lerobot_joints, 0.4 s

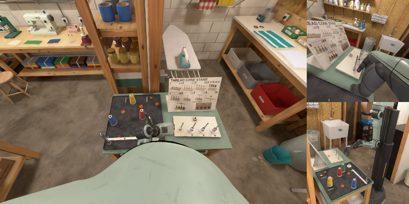R joints -25 -16 126 -44 -94 98, 451 1 978, 39 4 -92, 23 -97 6, 29, tips 19 23 148, 20 89 150, 8 53 89, -14 49 79. Torso joints 777. Base. Head 12 54. Camera 101 14 1747, 57 12 -81, 20 -98 0
{"j1.pos": -24.5, "j2.pos": -15.8, "j3.pos": 126.4, "j4.pos": -43.9, "j5.pos": -94.2, "j6.pos": 98.1, "grip.pos": 25, "thumb_x.pos": 19.4, "thumb_y.pos": 23.1, "thumb_z.pos": 148.2, "index_x.pos": 19.6, "index_y.pos": 89.3, "index_z.pos": 149.6, "middle_x.pos": 8.3, "middle_y.pos": 52.8, "middle_z.pos": 89.0, "ring_x.pos": -13.6, "ring_y.pos": 48.5, "ring_z.pos": 79.5, "t1.pos": 777.2, "forward.pos": 0.0, "left.pos": 0.0, "turn_left.pos": 0.0, "pan.pos": 11.5, "tilt.pos": 54.4}

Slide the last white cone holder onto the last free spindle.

{"j1.pos": -39.6, "j2.pos": -15.6, "j3.pos": 117.4, "j4.pos": -45.8, "j5.pos": -102.5, "j6.pos": 118.3, "grip.pos": 25, "thumb_x.pos": 19.5, "thumb_y.pos": 23.5, "thumb_z.pos": 148.2, "index_x.pos": 19.6, "index_y.pos": 88.3, "index_z.pos": 149.6, "middle_x.pos": 8.3, "middle_y.pos": 52.9, "middle_z.pos": 89.2, "ring_x.pos": -13.6, "ring_y.pos": 48.0, "ring_z.pos": 78.7, "t1.pos": 777.1, "forward.pos": 0.0, "left.pos": 0.0, "turn_left.pos": 0.0, "pan.pos": 11.5, "tilt.pos": 54.4}
